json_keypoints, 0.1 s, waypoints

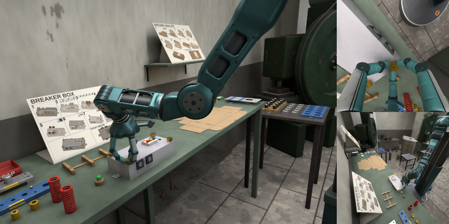R 491 191 75, 0 0 -100, -53 84 0, 16, tips 0 -16 150, 16 9 151, -13 8 150. Base. Camera -164 500 433, 77 -58 -27, -62 -79 -6
{"arm": {"points": [490.8, 190.9, 194.8, 501.1, 175.2, 74.9, 481.6, 206.0, 74.7], "thumb": [0.0, -15.7, 150.1], "index": [16.2, 9.3, 151.1], "middle": [-13.1, 7.6, 149.8]}, "base": [0.0, 0.0, 0.000]}

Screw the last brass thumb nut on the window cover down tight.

{"arm": {"points": [488.0, 192.5, 195.8, 494.2, 175.6, 75.8, 482.9, 208.5, 75.7], "thumb": [0.0, 9.5, 134.1], "index": [-15.8, -12.7, 123.1], "middle": [13.7, -10.3, 128.0]}, "base": [0.2, 0.0, -0.001]}
